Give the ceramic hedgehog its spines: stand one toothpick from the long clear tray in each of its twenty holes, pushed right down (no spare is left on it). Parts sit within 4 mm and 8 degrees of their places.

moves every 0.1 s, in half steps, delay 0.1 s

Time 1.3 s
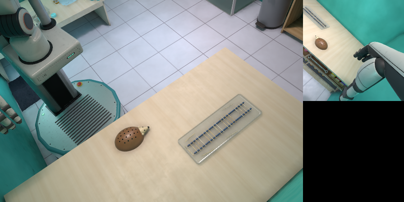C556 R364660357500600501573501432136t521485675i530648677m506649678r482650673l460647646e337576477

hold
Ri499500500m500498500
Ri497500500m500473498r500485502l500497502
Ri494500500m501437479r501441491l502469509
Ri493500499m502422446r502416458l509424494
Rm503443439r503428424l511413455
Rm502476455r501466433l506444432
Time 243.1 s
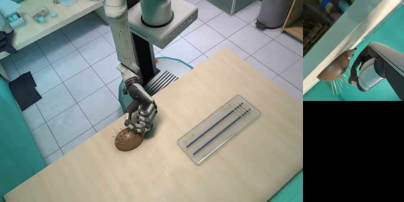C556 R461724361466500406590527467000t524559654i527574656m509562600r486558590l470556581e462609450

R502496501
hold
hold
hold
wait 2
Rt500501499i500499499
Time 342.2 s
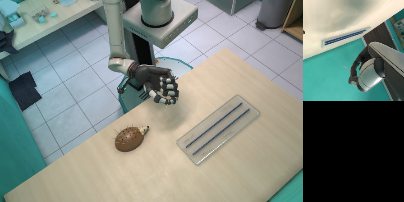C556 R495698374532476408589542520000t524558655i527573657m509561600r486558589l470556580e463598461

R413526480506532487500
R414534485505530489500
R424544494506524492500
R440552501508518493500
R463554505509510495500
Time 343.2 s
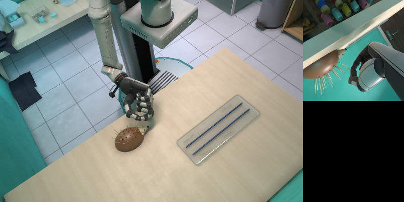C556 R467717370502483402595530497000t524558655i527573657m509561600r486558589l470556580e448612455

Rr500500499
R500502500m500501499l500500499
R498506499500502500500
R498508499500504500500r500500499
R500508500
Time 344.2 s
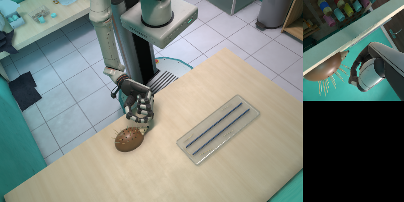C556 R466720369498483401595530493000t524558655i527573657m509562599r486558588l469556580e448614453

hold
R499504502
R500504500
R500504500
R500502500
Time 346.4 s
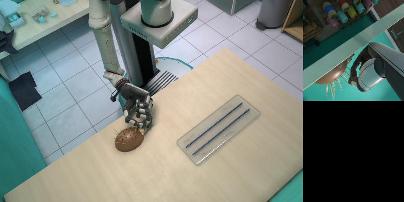C556 R464725368497483401595530492000t524558655i527573657m509562599r486558588l469556580e446619450

Rt500496500i499505500m500500501r500500501l500500501
Rt500496500i499506500m500500503r500500503l500500502
Ri499505500m500499504
Rm500499504r500500503l501500502
Rm500500503r500500503l501500502
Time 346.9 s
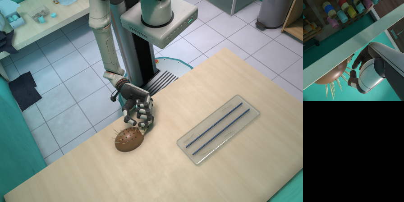C556 R464725368497483401595530492000t524553655i526580657m509562602r486558590l469556581e446619450

Rm500500503l501500502
Rr500499502l500500502
R501496503
R503492503
R506484505
R512476508
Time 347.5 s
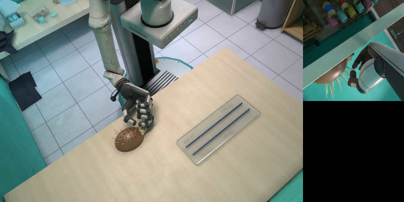C556 R464725368497483401595530492000t524552655i526581657m509561605r486557594l469556584e446619451

R513470510
R513468510
R519468511500494504500t500495500i499505500
R529472509503486517500t500489500i498510500
R536478508506480525500t500484500i498515500
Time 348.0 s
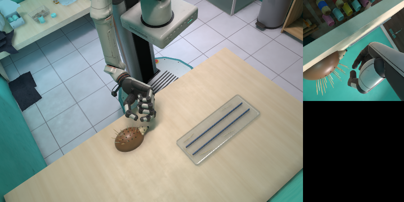C556 R467718370499484401595531494000t524552655i526582657m509561605r486557594l469556584e450611454

R538486504507476528500t499483502i498517502
R534492502509476528500t495483511i497517512
R533492500508476530500t495489511
R535494501508476530500t497495508
R536494499511476529500t501498503
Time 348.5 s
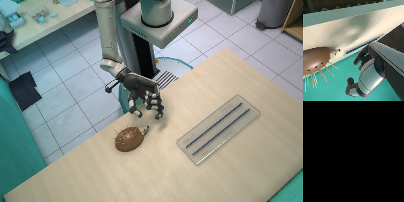C556 R478715371523493403583554515036t520527664i522607667m509562606r486557594l469556584e457600462

R534494498511476529500
R536494499509476528500
R536496499509478528500
R535496496509478528500
R535496496509478528500
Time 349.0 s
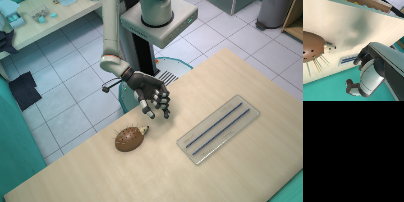C556 R489715371544510411559572537038t521525667i521608669m509562606r486557594l469556584e467592467

R536498499509476528500
R537496497508476530500
R537498495508476530500
R537496495509476528500
R538498498509478528500
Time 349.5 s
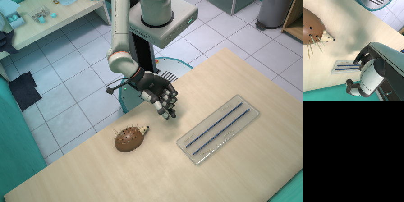C556 R499716371557530424527581552038t521525667i521608669m509562606r486557594l469556584e476589470

R539498496509478528500
R539498496509478528500
R537498495509476528500
R539498496509476528500
R542500495508478530500
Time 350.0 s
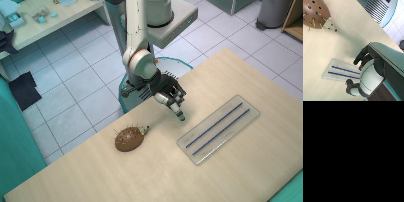C556 R509717371561552441492579561038t521525667i521608669m509562606r486557594l469556584e484588470

R542502495508478530500
R541502497509478528500
R541502497509478528500
R541502497507476528500
R543504498507476528500
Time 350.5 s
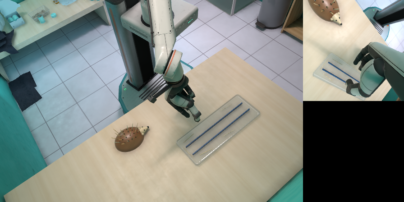C556 R520718370555573459458567562038t521525667i521608669m509562606r486557594l469556584e493591466

R543506498509478528500
R543506498509478528500
R543506498509478528500
R543506498509476528500
R543508498506476529500
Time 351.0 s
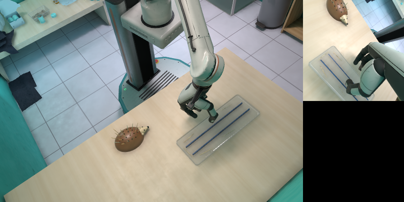C556 R530720370540588476429547553038t521525667i521608669m509562606r486557594l469556584e505597459

R545510499506476529500
R544510500507478528500
R542510499509478528500
R542512499509476528500
R544516500507476528500
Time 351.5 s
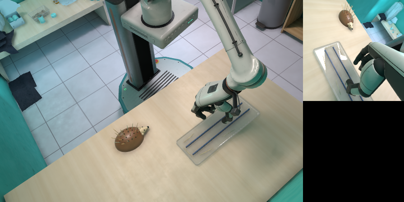C556 R541723369518598490409520537038t521525667i521608669m509562606r486557594l469556584e519609452

R535514501505482522500
hold
R501502503
R498498504500500500500
hold
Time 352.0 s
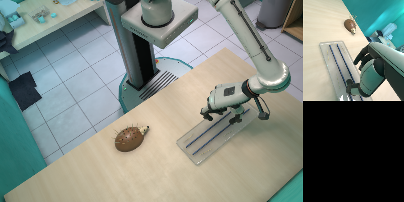C556 R547725369503600495404505526038t521525667i521608669m509562606r486557594l469556584e528618450

R499500502
R508504502502494505500
R527510499505484518500
R539520500508480526500
R539530500507480528500
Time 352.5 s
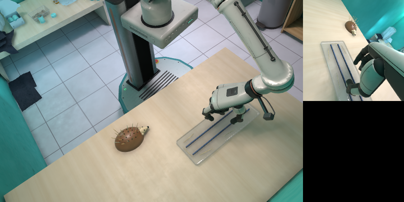C556 R549726369498600497402498521038t521525667i521608669m509562606r486557594l469556584e531623449

R527528499504484520500
R513514501
R500502500499498502500
hold
hold
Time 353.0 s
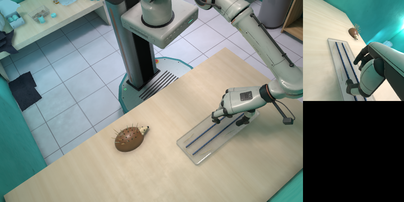C556 R554731369483599500402483509038t521525667i521608669m509562606r486557594l469556584e539635448

R499500502
R499504502
R500510500
R500512500
R500510500
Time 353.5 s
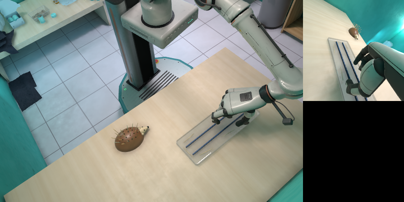C556 R554732369483599500402483509038t521525667i521608669m509562606r486557594l469556584e539636447

R500508500
R500510500
R498508499
R497504501
R499502502
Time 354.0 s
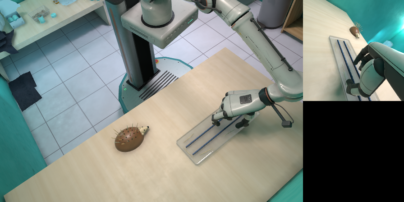C556 R555736368483599500402483509038t521525667i521608669m509562606r486557594l469556584e540639447

R499502502
R499502502
R497502501
R497504501
R499504502
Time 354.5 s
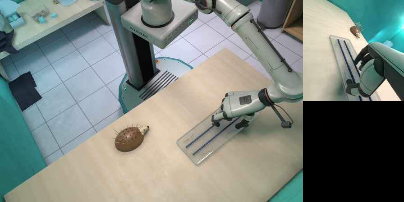C556 R555737368483599500402483509038t521525667i521608669m509562606r486557594l469556584e540639447

R499498502
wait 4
Rt501499500
R496498500
R492498498
R489498495
R489498495
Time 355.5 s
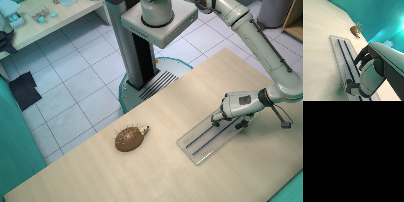C556 R554737368483599500402484509039t522525667i521608669m509562606r486557594l469556584e540639446

R489498495
R487498494
R487498494
R487498499t499500500
R488498503
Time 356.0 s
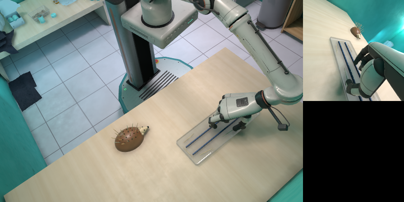C556 R551737366483599500402484509039t522524667i521608669m509562606r486557594l469556584e538639446

R489498506t499501500
R490500507
R493498506
R493498506
hold
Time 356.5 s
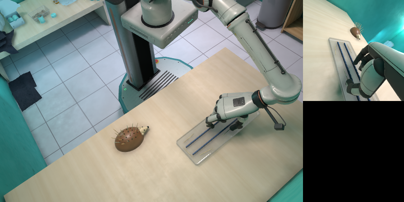C556 R549737367484599500402484509038t521525667i521608669m509562606r486557594l469556584e537636446

R497492501
R499480502
R499478502
R499486502
hold
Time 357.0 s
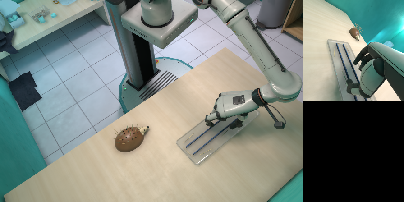C556 R548734367484599500402484509038t521525667i521608669m509562606r486557594l469556584e537634446

hold
hold
R503482497498486495500t501504491i501495490
R508470493498472490500t503511487i502490487
R511470490496468489500t503511489i502489490
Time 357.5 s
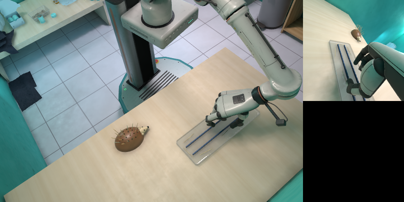C556 R549731366486599498401486502033t522528663i522604663m509562606r486557594l469556584e536631447

R512484488496466489500t502510495i502490496
R512494488497464488500t501506499i501490500
R510502487497466488500i501495500
R508512488497468488500t500503500i500495500
R507522490496472489500t500502500i500496500
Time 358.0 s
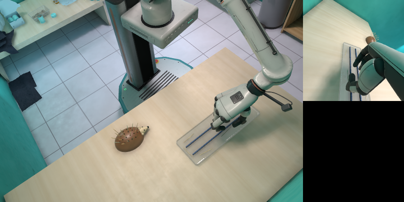C556 R553730362498600494404496471014t524541655i525590657m509561606r486557594l469556584e532617454

R504514495496484494500t500502500
Rt500503500
R500496500t500504500
Rt500500499i500499499
Rt501503498i501495497m500500498r500500499l501500499
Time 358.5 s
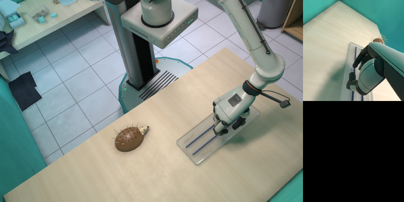C556 R554732361502600492408499461007t524545655i525587657m509561605r486557594l469556584e530613455

Rt500501500i500499500m500501500r499500500l501500500
Rt500503499i500497499m500500499r500500499
Rt501506498i501495498m500500497r500501496l500500497
Rt500501500i500501500m500500501r500500501l500500501
Rt500499501
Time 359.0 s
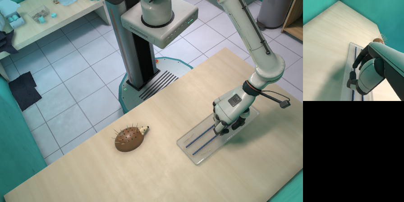C556 R554732361502600492408499461001t525549653i526582655m509561603r486557591l470556582e530614455

R497498501499502497500t499495502i499507502r500500503
R499488497499508493500t499491501i498509501
R498480495501516489500t499486503i498513500
R499482493500520485500t498484506i497516506
R500490491500522485500t494486512i497515512
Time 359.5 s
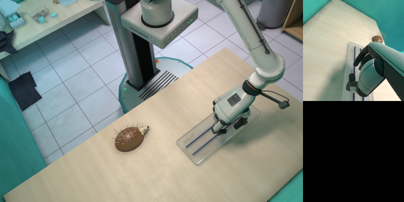C556 R554730360507599491405504469020t524537656i524596657m509562605r486557594l470556585e529613455

R499500493500520485500t498491510
R499508493500518487500t496496506
R497506497500510491500t499500501
Rt499500500
Rt502499500
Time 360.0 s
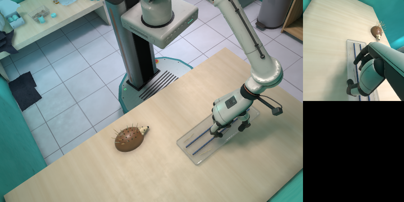C556 R555731358517598489403515483037t519526667i521608669m509562605r486557594l470556585e527614453

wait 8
R497498501
hold
hold
hold
R499500502
R499504502
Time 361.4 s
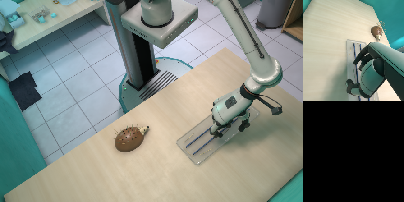C556 R555731358517598489403515483038t521525667i521608669m509562605r486557594l470556585e527614453

R498510504
R498510504
R499510502
R499510502
R499510502
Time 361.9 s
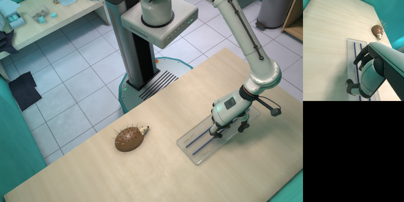C556 R555733358517598489403515483038t521525667i521608669m509562605r486557594l470556585e527615452

R498508504
R498506504
R499504502
R500502500
R499502502
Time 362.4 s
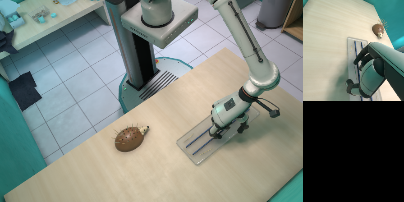C556 R555736358517598489403515483038t521525667i521608669m509562605r486557594l470556585e528616452

R499502502
R499502502
R499502502
R497502501
R497504501
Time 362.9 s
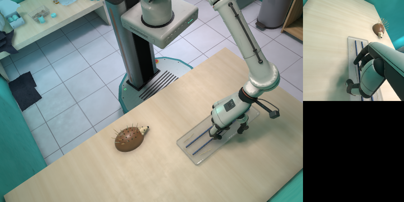C556 R555737358517598489403515483038t521525667i521608669m509562605r486557594l470556585e528616451

R499504502
R499498502
Ri500501501
hold
hold
hold
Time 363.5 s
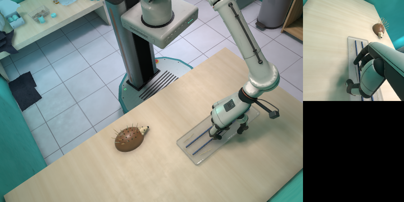C556 R555737358517598489403515483038t521525667i521608669m509562605r486557594l470556585e528616451

hold
R503498503
R507498508
R508498510
R508500510
R509500509
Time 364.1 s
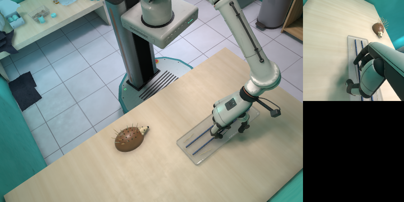C556 R556737360517598489403515483038t521525667i521608669m509562605r486557594l470556585e528616452

R510500507
R511500505
R513500501
R512500499
R510498493
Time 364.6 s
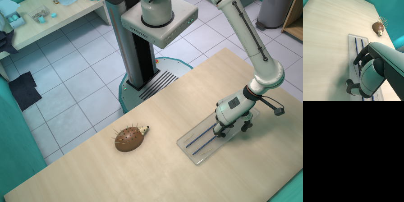C556 R559737361517598489403515483039t521525667i521608669m509562605r486557594l470556585e530617452

R510498492
R510500493
hold
R500496500
R498486499i500500499
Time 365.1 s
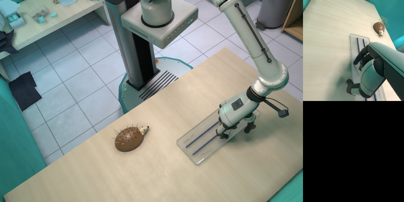C556 R562737359517598489403515483039t521525667i521608669m509562605r486557594l470556585e531619451

R498476499
R499480502
hold
Ri500500501
hold
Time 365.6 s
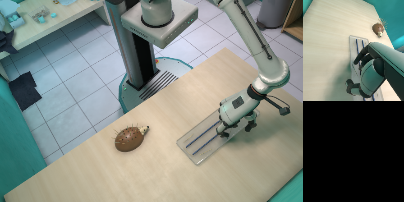C556 R562734359517598489403515483038t521525667i521608668m509562605r486557594l470556585e531617452

R497498503499500502500t501502496i501497495
R490494508500490509500t502508487i502491487
R482494516501480518500t503512488i503489488
R480508519501476522500t502511492i502489493
R481522518502480521500t501508498i501491499
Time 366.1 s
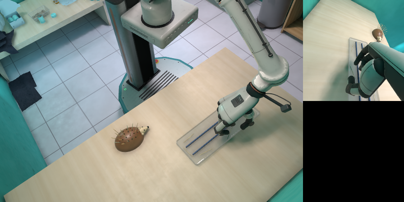C556 R559733361509599491404507474024t523535655i524598657m509562605r486557594l470556585e531616453

R488520512500488513500i501489501
Ri500496500
R499498502t501503500i501495500
hold
Rt500503500
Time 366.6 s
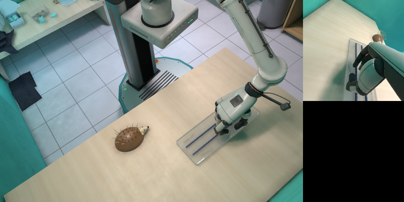C556 R556737363502600492406499466011t524542655i525588657m509562605r486557594l470556585e533617454

Rt500503500i500499500
Rt500504500
Rt500499500i500499500
Rt500503498i500496498m500500498r500500498l500500498
Rt500502500i499500500m499500500r500499500l501500500
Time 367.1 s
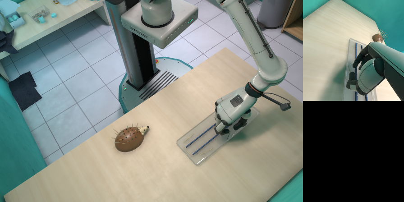C556 R556737363502600492406499466008t524545655i525586657m509562605r486557594l470556585e533617454

Rt500504499i500498499m499500500r500500499l500500499
Rt500501501i500502501r500500501l500500501
Rm500500501
hold
R499500502t500502500i500499500
R501508507500502500500t500503499i500497499m500500499r500500499l501500499
R502514510500504500500t500502500i500498500m500501500r499500500l501500500
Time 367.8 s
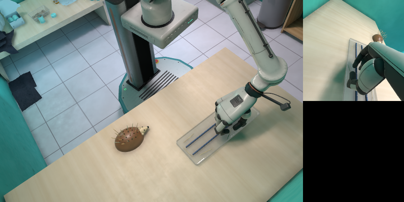C556 R556737363502600492406499466004t525548655i526586657m509562606r486557594l469556585e533617454

R501512507t500504498i500496498m500500498r500500498l501500499
Rt500500501i500500501m500500501r500500501l500500501
hold
Rt500498501i500501501r500500501
hold
R499502502
